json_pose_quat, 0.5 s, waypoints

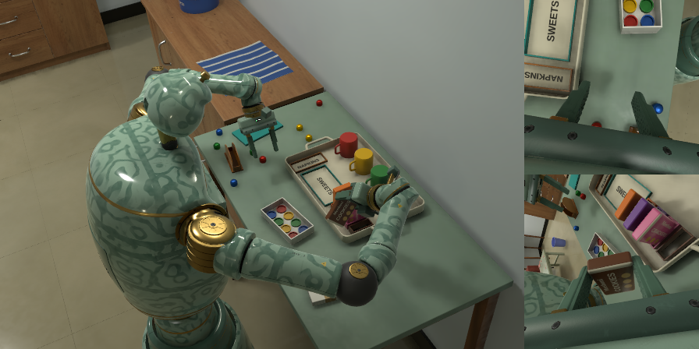R 498 -116 967, -20 75 -63, 70 -34 -63, 55. L 416 254 912, -1 -44 -90, -100 9 -3, 59. Base. Camera -89 -1076 2110, 25 69 -67, 90 -42 -10
{"right": {"position": [0.498, -0.116, 0.967], "rotation": [0.423, -0.813, -0.391, -0.080], "gripper": 0.055}, "left": {"position": [0.416, 0.254, 0.912], "rotation": [0.158, 0.654, -0.721, 0.165], "gripper": 0.059}, "base": [0.000, 0.000, 0.000]}

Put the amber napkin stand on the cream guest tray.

{"right": {"position": [0.552, -0.127, 0.930], "rotation": [0.491, -0.591, -0.517, -0.377], "gripper": 0.054}, "left": {"position": [0.350, 0.371, 0.897], "rotation": [0.011, 0.655, -0.756, 0.013], "gripper": 0.052}}
